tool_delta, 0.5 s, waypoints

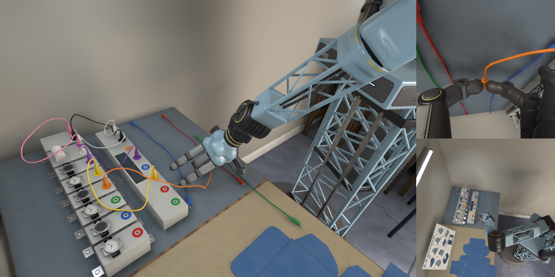R 36 580 601, -42 87 25, -72 -15 -67, 4, tips 0 -17 158, 30 105 171, 0 11 160, -30 104 171. Base. Camera 612, 6 61 79, 100 -9 0

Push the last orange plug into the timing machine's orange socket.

R438528403489504540496t500513492i500492504m500479487r500494503 B500500500
